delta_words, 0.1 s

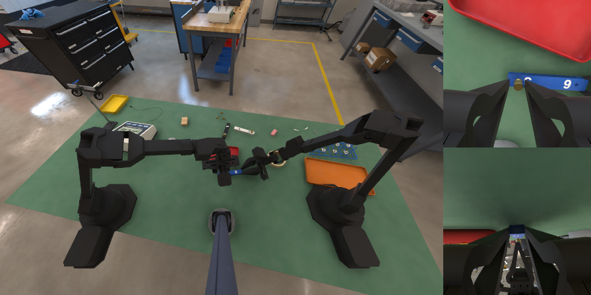R 100 642 314, -82 55 -13, 15 0 -99, 19. L -6 623 297, -2 100 -1, 99 2 15, 21. Head 0 55. Camera 1508, 0 82 57, 100 0 0

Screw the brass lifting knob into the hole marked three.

R right 0 close 5 L tipaway 1 ccw 26 close 1
